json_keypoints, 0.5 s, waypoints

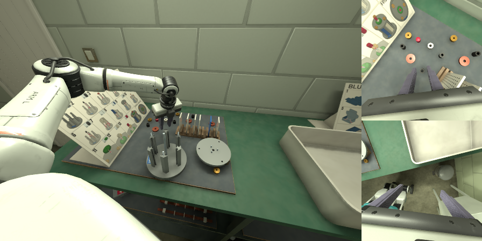R 383 -348 289, 0 0 -100, 0 -100 0, 128. L 521 384 66, 13 28 -95, 90 -43 0, 36. Head 32 38. Camera 143 46 489, 67 42 -62, 53 -85 0
{"right": {"points": [383.4, -348.4, 409.2, 383.4, -274.3, 289.3, 383.3, -422.3, 289.1]}, "left": {"points": [504.6, 350.5, 179.6, 545.8, 372.0, 65.5, 495.6, 396.0, 65.5]}, "head": [0.562, 0.663]}

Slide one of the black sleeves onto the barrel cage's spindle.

{"right": {"points": [383.5, -348.3, 409.1, 383.6, -274.2, 289.2, 383.4, -422.2, 289.1]}, "left": {"points": [504.0, 350.1, 148.3, 545.1, 371.7, 34.2, 494.9, 395.7, 34.2]}}
